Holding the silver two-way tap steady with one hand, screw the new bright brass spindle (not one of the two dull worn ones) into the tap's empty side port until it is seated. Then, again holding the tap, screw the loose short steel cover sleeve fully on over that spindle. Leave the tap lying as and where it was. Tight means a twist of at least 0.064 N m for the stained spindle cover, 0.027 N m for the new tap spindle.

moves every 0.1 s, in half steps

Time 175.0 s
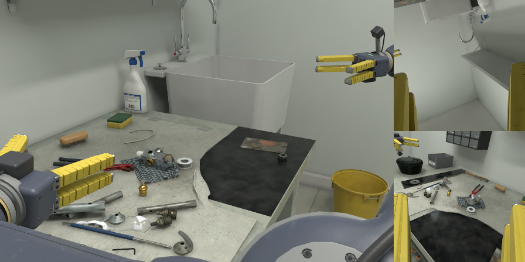C521 R592552498404507473473498596110e708580461 L450561376517507598403487518110e519543284

R500500500500500500460
R500500500500500500460
R500500500500500500460
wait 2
R500500500500500500460
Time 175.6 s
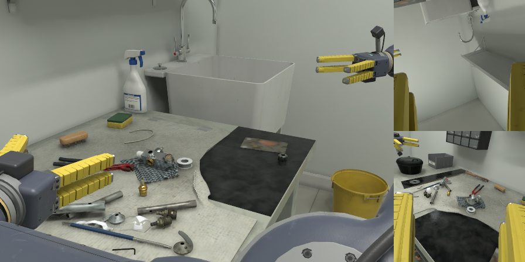C521 R592552498404507473473498596096e708580461 L450561376517507598403487518110e519543284

R500500500500500500460
R500500500500500500471
hold
hold
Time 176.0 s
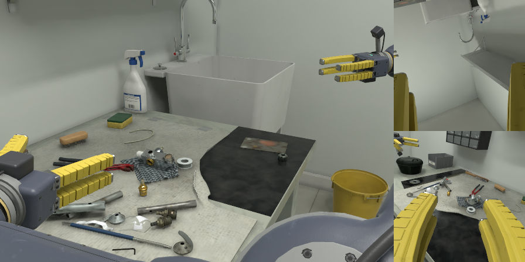C521 R592552498404507473473498596055e708580461 L450561376517507598403487518110e519543284

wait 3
R498498500
R492496500499500504500
R483494502496500507500e489506503
R475490502495500511500e486506507
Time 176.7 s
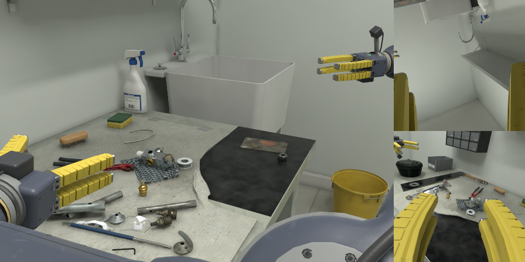C521 R591551498404504473473498596055e707581461 L450561376517507598402487518110e519543284

R467486502495502513500e480508507
R458484504492502517500e471512507
R451482507489504518500e465514508
R445478507487504519500e461516509
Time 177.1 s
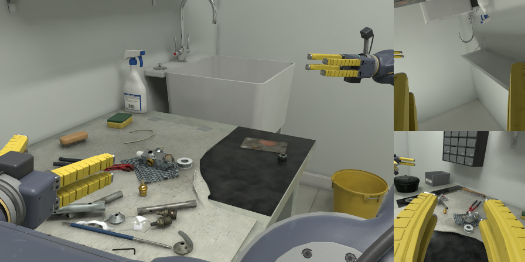C521 R582547499404491474474501597055e701583463 L450561376517507598403487518110e519543284

R438476508484504523500e454516511
R432478510482506522500e450516512
R427478511480508522500e445516513
R421480512479510520500e441514514
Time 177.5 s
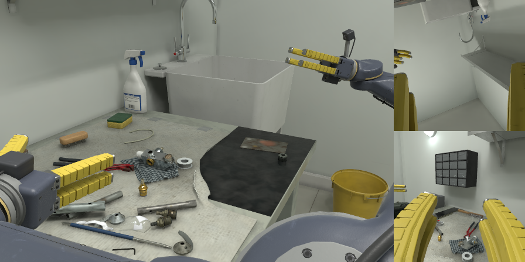C521 R567542501406472480477510597055e690586466 L450561376517507598403487518110e518543284

R414484514475510519500e437512515
R408490515473510516500e432510518
R402498513473512510500e428508517
R395506508470512505500e425506519
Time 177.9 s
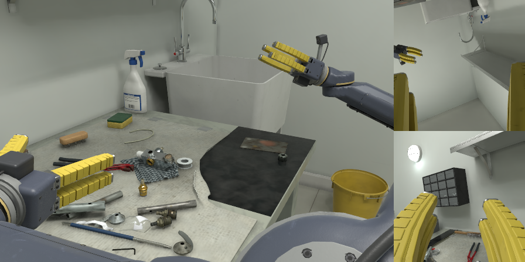C521 R547540504409459494482526595055e674588470 L450561376517507598403487518110e518543284

R390514502469512501500e425502521
R387524499471512493500e424496523
R384536493472512487500e424492525
R383546482474510481500
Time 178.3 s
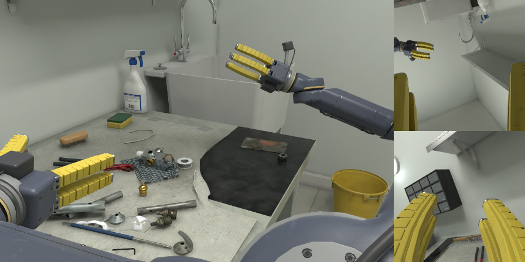C521 R525544504408461508489544589055e657588474 L450561376517507598403487518110e518543284

R385556474477508476500
R391564467480508471500e423480529
R395572458484508465500e423476529
R405580452489506460500e425472529
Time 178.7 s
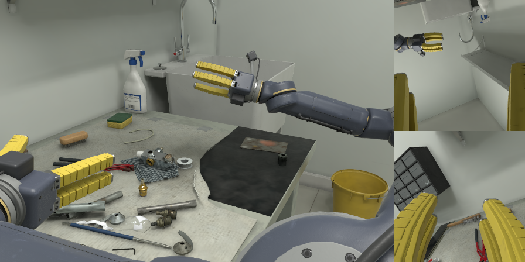C521 R501556498404480519504559581055e639585478 L450561376517507598403487518110e518543284

R417584451494504457500e427468530
R431584452499502454500e431464531
R443584453503502453500e431462529
R457584459507502452500e434460527
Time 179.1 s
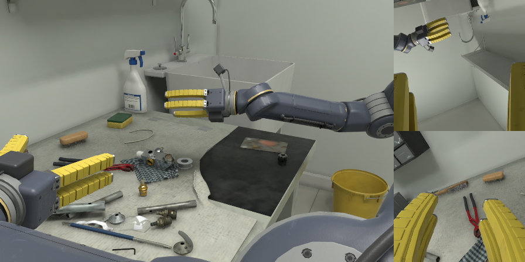C521 R482576486404514523527555579055e624578483 L450561376517507598403487518110e518543284

R471580468511502453500e439460524
R481574477513502454500e443460521
R492566484515502456500e446460520
R498558491516502459500e451462517
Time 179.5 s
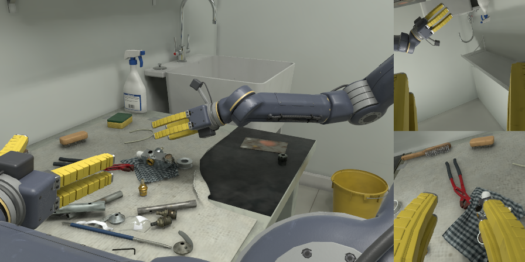C521 R477593480414542528544534583055e612570487 L450561376517507598403487518110e519543284

R504552499518500461500e455464514
R509544504519500465500e460466513
R514534512518502467500e464468512
R513528513515502471500e469472509
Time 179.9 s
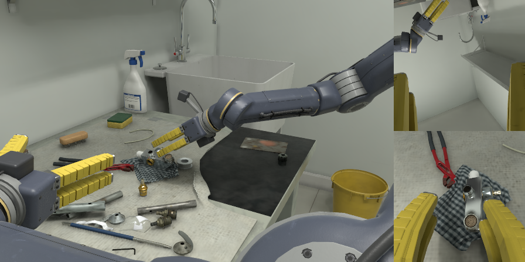C521 R479602481426557535550512586055e603563489 L450561376517507598403487518110e519543284

R513522513514502475500e474474506
R511516513513502479500e478478505
R509512513511500482500e483482504
R507508512507500487500e487486503
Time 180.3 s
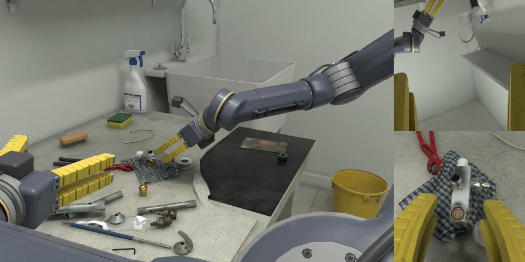C521 R482607484438565543551492585055e598559491 L450561376517507598403487518110e519543284

R506504508506502491500e491492502
R503500505
R502500500500500498500
hold
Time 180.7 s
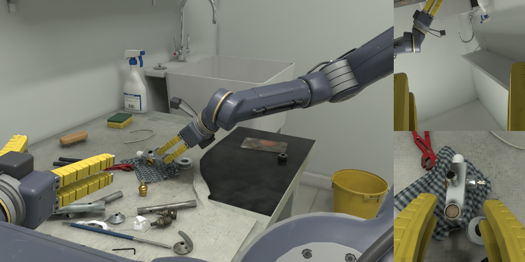C521 R483607486441566546552488585055e597557491 L450561376517507598403487518110e519543284

hold
R495510503
R490520506
R483530510
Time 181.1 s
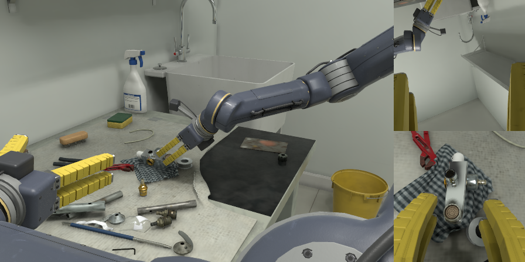C521 R482609486441567545551488585055e597557490 L450561376517507598402487518110e519543284

R480538514500502500500
R478536515
R480528516
R485518513
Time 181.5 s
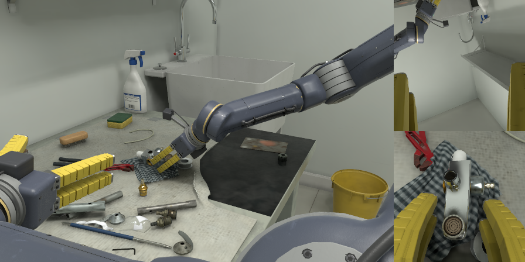C521 R477617489441567546552488584055e592557486 L450561376517507598402487518110e519543284

R490512508
R495504505
hold
hold
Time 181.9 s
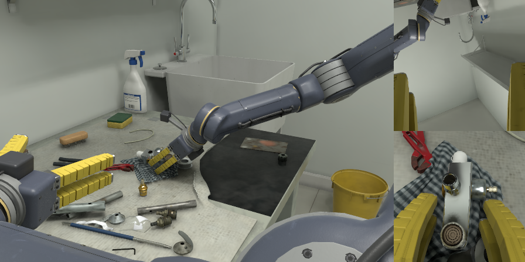C521 R476618491441567546552488584055e591557485 L450561376517507598403487518110e519543284

R500502500500500500460
R500502500502500500460
R500502500502500500460
hold
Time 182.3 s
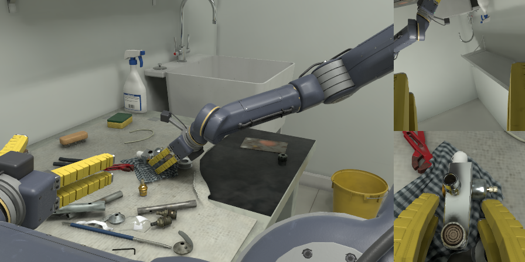C521 R476618490441566546552488585051e591557485 L450561376517507598403487518110e519543284

R500502500500500500460
R500502500500500500490
R500502500500500500490
R500502502500500500490
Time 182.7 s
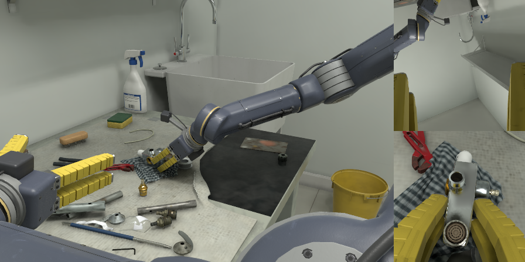C521 R476618490441566546552488585031e591557485 L450561376517507598403487518110e518543284

R500502502500500498490
R500500500500500498490
R500502500500500500490
R500502502500500500490
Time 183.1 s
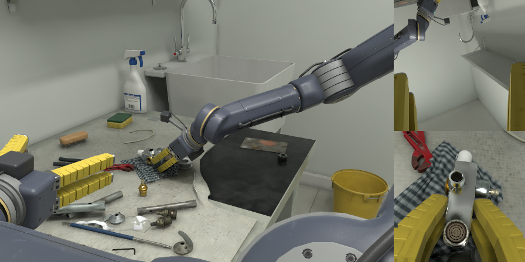C521 R476618490441566546552488585028e591557485 L450561376517507598403487518110e519543284

R500502502500500500490
R498502500500500500490
R500502500500500500490
R500502500500500500490
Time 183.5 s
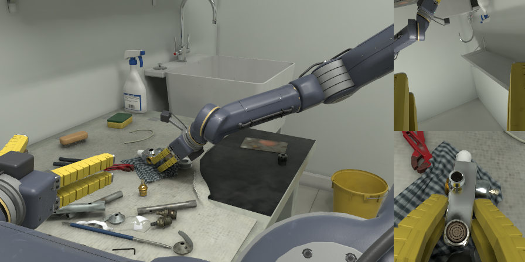C521 R476618491441566546552487584028e591557485 L450561376517507598403487518110e519543284

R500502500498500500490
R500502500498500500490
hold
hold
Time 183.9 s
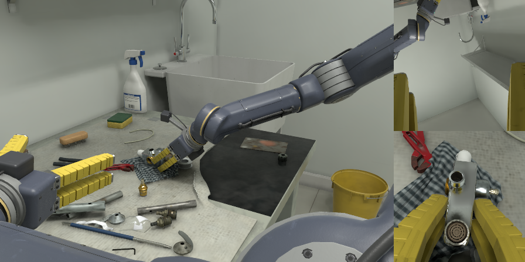C521 R476618491441566546552488584028e591557485 L450561376517507598403487518110e519543284

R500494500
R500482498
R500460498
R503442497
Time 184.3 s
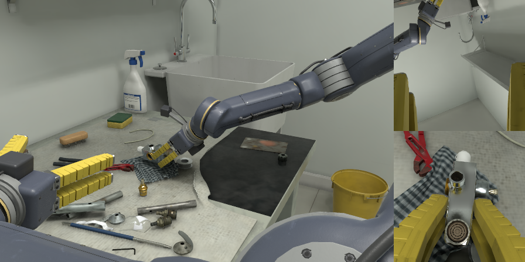C521 R476614490441567546552488585028e592556487 L450561376517507598402487518110e519543284

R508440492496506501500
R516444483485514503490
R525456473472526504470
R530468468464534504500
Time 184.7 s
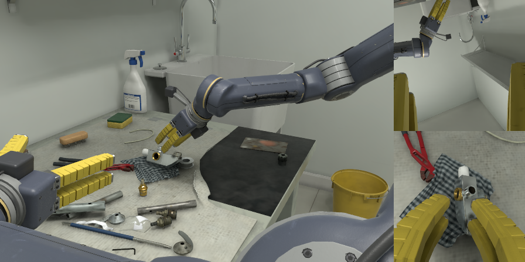C521 R481601486446572543563501577021e594556489 L450561376517507598403487518110e519543284

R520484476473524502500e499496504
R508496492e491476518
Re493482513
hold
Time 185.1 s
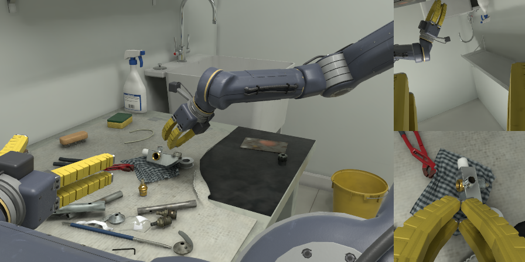C521 R482600484449575541569508572000e593554491 L450561376517507598403487518110e519543284

R500500500500500500540
R500500500500500500540
R500500500500500500540
R500500500500500500540
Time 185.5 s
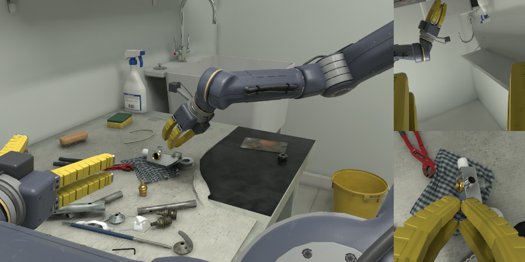C521 R482600484449575541569508572003e593554491 L450561376517507598403487518110e519543284

R500500500500500500540
R500500500500500500540
R500500500500500500535
hold
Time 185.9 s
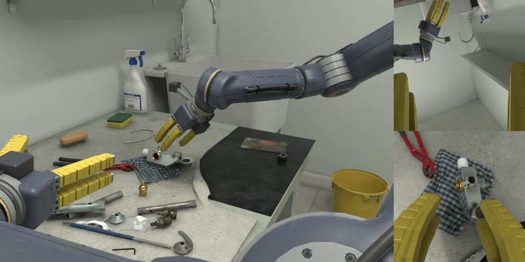C521 R482600484449575541569508572055e593554491 L450561376517507598403487518110e519543284

hold
hold
hold
R501504502502496500500
R506510508506488501500
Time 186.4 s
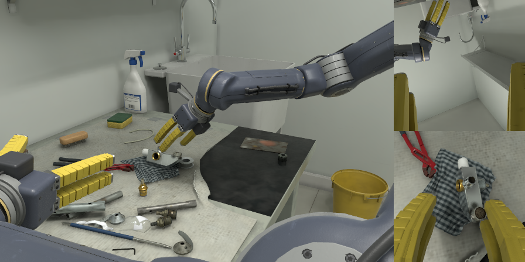C521 R483600484447575541567507574058e594554491 L450561376517507598402487518110e519543284

R510518517511480505500
R512528526517472508500
R506536524517472506500
R499542520511480505500
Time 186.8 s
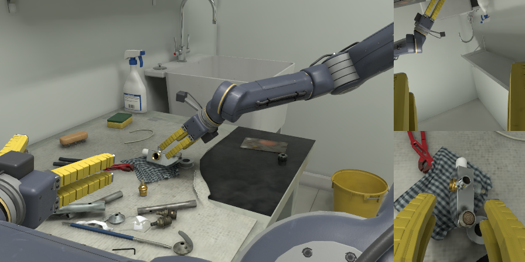C521 R484607489437568538552501585058e601554497 L450561376517507598403487518110e518543284

R488540516505490503500
R484538515
R481530512
R481524512
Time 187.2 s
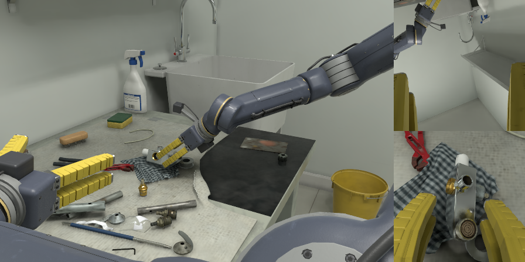C521 R481615492436567537550500587058e599555496 L450561376517507598402487518110e519543284

R484516508
R488510505500500500460
R495506503500500500460
R500504502500500500460
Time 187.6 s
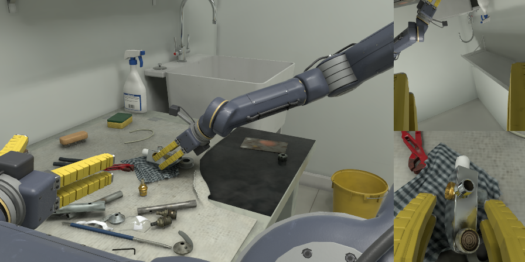C521 R478617493435567537550500587057e597554494 L450561376517507598403487518110e519543284

hold
R500500500500500500460
R500500500500500500460
R500500500500500500490
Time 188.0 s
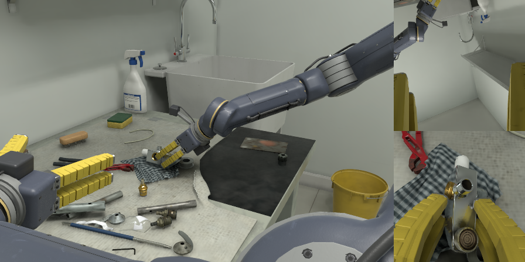C521 R478617493435567537550500587030e597554494 L450561376517507598403487518110e519543284

R500502500500500500490
R500502500500500500490
R500504502500500500490
R500504502500500500490
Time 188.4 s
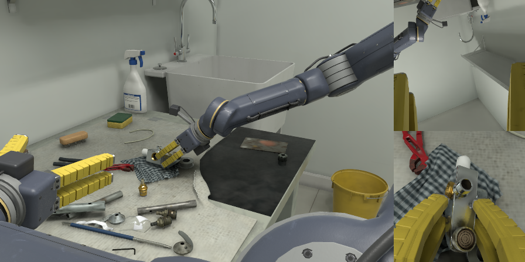C521 R478616493435566537550500587028e597554494 L450561376517507598403487518110e519543284

hold
hold
R502504500
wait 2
R498500500
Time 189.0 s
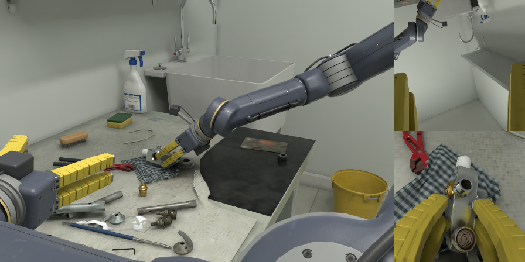C521 R478616493435566537550501587028e597554494 L450561376517507598403487518110e519543284

R494496499
R488494497
R483494496
R481494495
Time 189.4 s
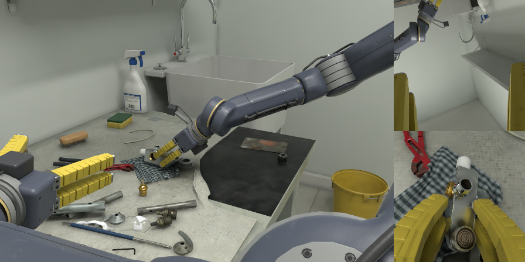C521 R476616493435567537550500587028e595554493 L450561376517507598403487518110e519543284

R480496497
R486500499
R490504498500500500524
hold
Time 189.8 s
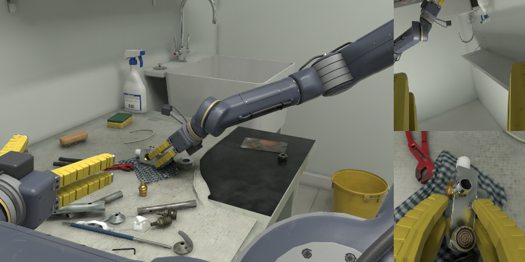C521 R473616492435567537550500587028e592553490 L450561376517507598403487518110e519543284

hold
hold
hold
hold
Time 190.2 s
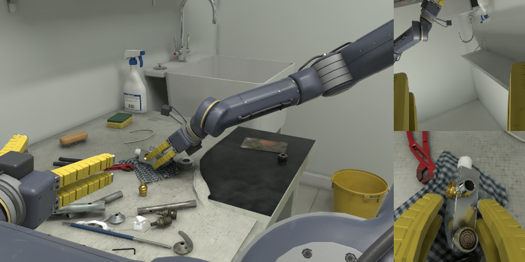C521 R473616492435567537550500587049e592553490 L450561376517507598403487518110e519543284

hold
R500502500
hold
hold
hold
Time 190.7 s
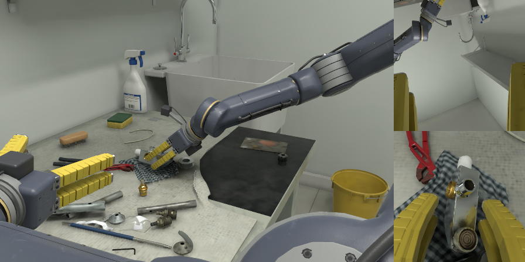C521 R473616492435567537550500587053e592553490 L450561376517507598403487518110e519543284

R502502500500502498500
R502506500500504498500
R502510499500506500500
R502512499500506500500
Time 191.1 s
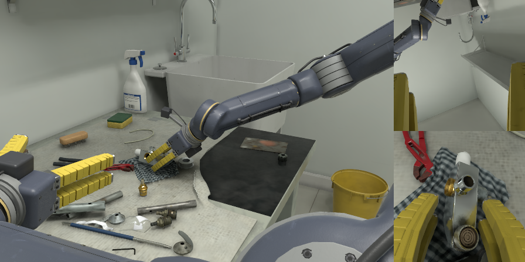C521 R473618492437567539553500585053e591554489 L450561376517507598403487518110e519543284

R500510498500504500500
R500506500500504500500
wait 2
R500500500500500500490
R500500500500500500490
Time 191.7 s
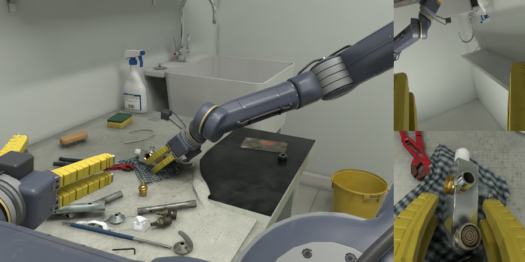C521 R473619492438567540554500584053e591555487 L450561376517507598403487518110e519543284

R500500500500500500490
hold
R500500500500500500490
R500500500500500500490
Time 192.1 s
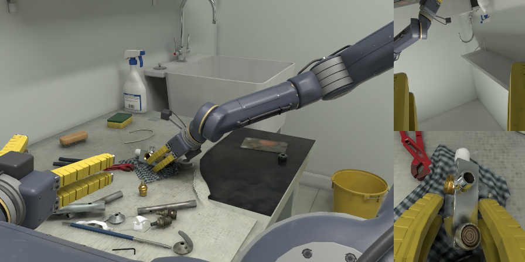C521 R473619492438567540554500584039e591555487 L450561376517507598403487518110e519543284

R500500500500500500490
R500500500500500500490
R500500500500500500490
R500500500500500500490
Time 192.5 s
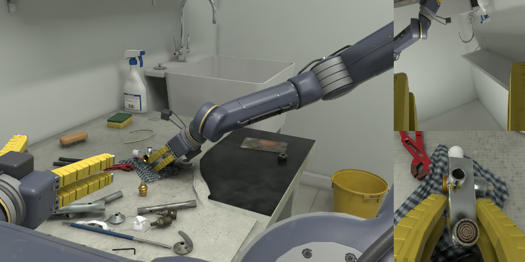C521 R473619492438567540554500584030e591555487 L450561376517507598403487518110e519543284

R500500500500500500490
R500500500500500500490
R500502500500500500490
R500502500500500500490
